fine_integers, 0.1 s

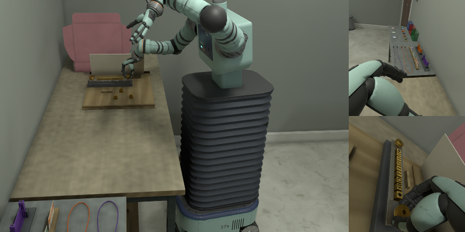R 413 -334 62, 0 1 -100, 75 -66 -1, 18, tips 14 24 104, 18 55 105, 4 55 105. L 485 235 458, 76 -17 -63, -2 -97 24, 81, tips 13 10 103, 18 -89 104, 3 -89 105. Base. Camera 718 1663 860, -24 -85 -46, -96 26 2
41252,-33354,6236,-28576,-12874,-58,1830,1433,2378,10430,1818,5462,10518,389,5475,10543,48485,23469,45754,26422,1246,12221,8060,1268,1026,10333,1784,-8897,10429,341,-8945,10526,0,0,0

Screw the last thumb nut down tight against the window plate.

41236,-33367,6271,-29970,-9451,-95,338,1344,2997,10297,1760,5063,10396,399,4948,10360,48444,23437,45784,26416,1242,12225,8060,1268,1025,10334,1784,-8896,10429,342,-8945,10526,-10,-1,0
